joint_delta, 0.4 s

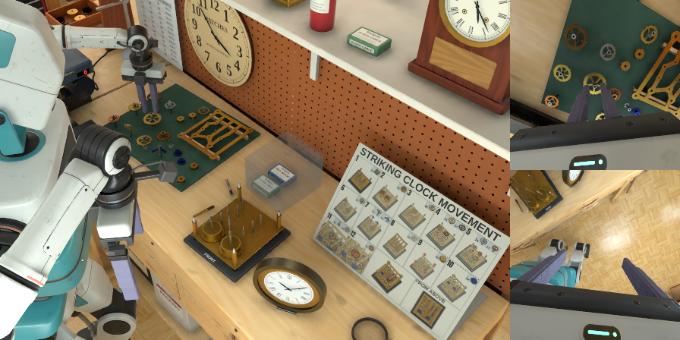R joints 157 55 -112 110 -44 110 -125, 301 -265 412, 0 0 -100, 0 -100 0, 128. L joints 85 111 -95 104 -91 81 -111, 252 590 80, 0 0 -100, 96 -26 0, 25. Torso joints 356. Base. Camera 465 -866 1199, 6 71 -70, 100 -10 -1

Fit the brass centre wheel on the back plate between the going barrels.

L488493476493496465500500 B500500500
